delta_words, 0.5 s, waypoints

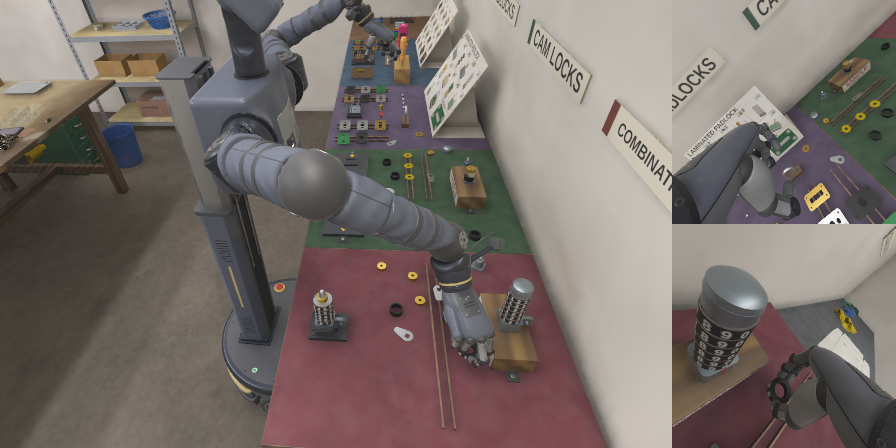R 225 699 420, 0 100 0, 34 0 -94, 32, tips 15 25 124, 23 71 126, 6 72 125, -10 42 56, -22 42 51. L 132 480 1365, 0 100 0, -97 0 23, 29, tips 16 -16 107, 16 -78 108, 6 -43 74, -10 -41 66, -21 -39 60. Camera 753, -3 66 75, 100 5 0

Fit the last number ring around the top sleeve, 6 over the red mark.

R left 87 up 41 away 25 ccw 34 close 14t501513497i499493499m500494499r500500500l501500500 L right 0 open 1t500500500i500500500m500500500l500500500
